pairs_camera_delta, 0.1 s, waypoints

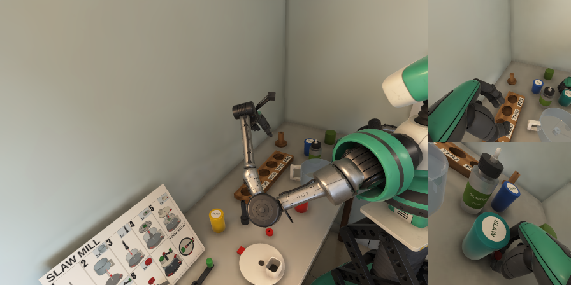R 645 73 1245, 10 85 51, -66 -32 67, 14, tips 15 32 125, 24 59 126, 6 62 126, -10 40 66, -22 38 59. L 221 -48 1007, 61 64 47, 10 53 -84, 34, tips 15 -23 124, 24 -71 125, 6 -71 125, -10 -40 66, -22 -39 60. Base. Camera 1692, -14 -84 -53

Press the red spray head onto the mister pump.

R: position x=+0 y=+1 z=+0 grip=-14 thumb thumb_x=+2 thumb_y=+12 thumb_z=-4 index index_x=-1 index_y=-6 index_z=-2 middle middle_x=+0 middle_y=-6 middle_z=-2 ring ring_x=+0 ring_y=+0 ring_z=-2 little little_x=+1 little_y=+1 little_z=-1 | L: position x=+0 y=+0 z=+0 rotation rx=-0.2 ry=+0.0 rz=+0.2 grip=-1 thumb thumb_x=+0 thumb_y=+0 thumb_z=+0 index index_x=+0 index_y=+0 index_z=+0 middle middle_x=+0 middle_y=+0 middle_z=+0 ring ring_x=+0 ring_y=-1 ring_z=+0 little little_x=+1 little_y=+0 little_z=+0 | base forward=+0 left=+0 turn_left=+0.0
